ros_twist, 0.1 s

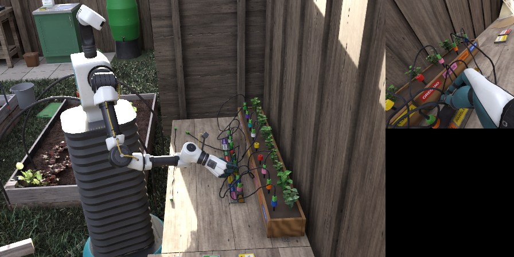R 483 -515 77, 86 6 -51, 8 -100 1, 0, tips 22 34 126, 18 48 125, 6 45 63, -11 43 56, -22 42 51. Base. Camera -161 -1841 1066, 29 84 -47, 93 -35 -6

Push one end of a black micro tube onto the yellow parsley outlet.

twist: {linear: {x: 0.015, y: -0.002, z: -0.005}, angular: {x: 0.00, y: 0.00, z: 0.00}}
gripper: {position: 0.000}
thumb: {thumb_x: 0.000, thumb_y: 0.000, thumb_z: 0.000}
index: {index_x: 0.000, index_y: 0.000, index_z: 0.000}
middle: {middle_x: 0.000, middle_y: 0.000, middle_z: 0.000}
ring: {ring_x: 0.000, ring_y: 0.000, ring_z: 0.000}
little: {little_x: 0.000, little_y: 0.000, little_z: 0.000}
cmd_vel: {linear: {x: 0.000, y: 0.000}, angular: {z: 0.00}}
